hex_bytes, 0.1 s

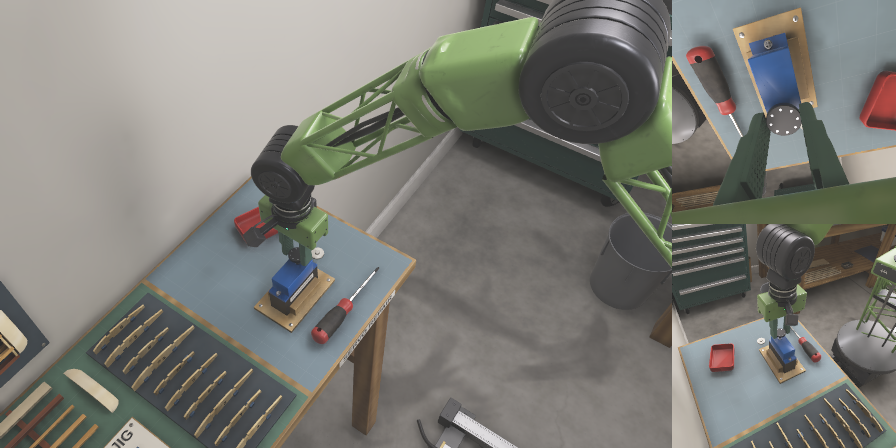R -77 918 644, 0 100 0, -82 0 57, 30. Base. Camera 1886, -1 79 62, 100 1 0

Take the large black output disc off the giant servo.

7CB7F97DB800800800FFF800800800
